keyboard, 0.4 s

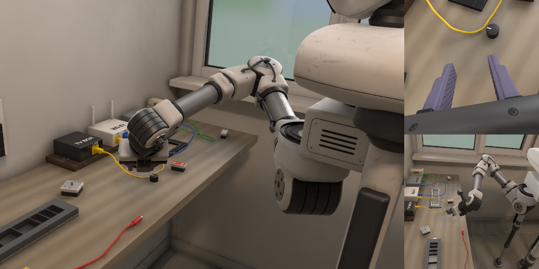R -123 428 885, -15 72 68, 98 1 20, 42. Base. Camera 519, 3 35 94, 100 -8 0

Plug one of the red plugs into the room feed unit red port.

> d1 f3 s94 e11
